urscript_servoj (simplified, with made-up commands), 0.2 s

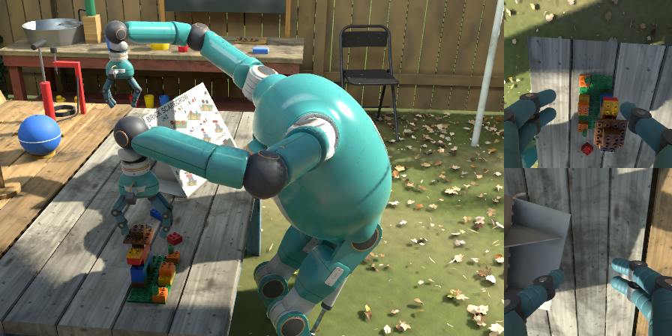R joints 129 90 -90 87 108 -97 43, 523 -397 280, 1 0 -100, 95 -32 1, 54, tips 0 -36 146, 12 35 147, -12 34 146. L joints 103 83 -62 97 -79 101 21, 510 331 217, -4 2 -100, 94 -33 -4, 74, tips 0 46 146, 12 -44 147, -12 -45 146. Torso joints 390. Base. Camera 542 1441 887, -22 -87 -43, -97 25 0
right: servoj([2.2583, 1.5663, -1.5732, 1.5161, 1.8855, -1.7001, 0.7560])
right: rq_move(146)
right: set_thumb([0.000, -0.036, 0.146])
right: set_index([0.012, 0.035, 0.147])
right: set_middle([-0.012, 0.034, 0.146])
left: servoj([1.8025, 1.4494, -1.0815, 1.6924, -1.3872, 1.7584, 0.3639])
left: rq_move(106)
left: set_thumb([0.000, 0.046, 0.146])
left: set_index([0.012, -0.044, 0.147])
left: set_middle([-0.012, -0.045, 0.146])
set_torso([0.390])
set_base([0.000, 0.000, 0.0000])

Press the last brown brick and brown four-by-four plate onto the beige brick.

halt
